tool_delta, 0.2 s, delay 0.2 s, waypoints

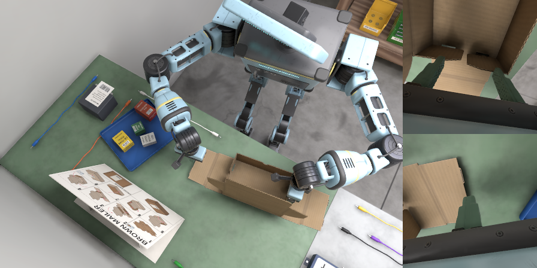R -91 1172 414, -1 100 1, -93 -1 38, 0. L 285 1149 273, 0 100 0, 39 0 92, 86. Base. Camera 1232, -4 91 41, 100 5 0

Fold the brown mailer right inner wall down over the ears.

R500509548500499501500 L499500509501500500500 B500500500
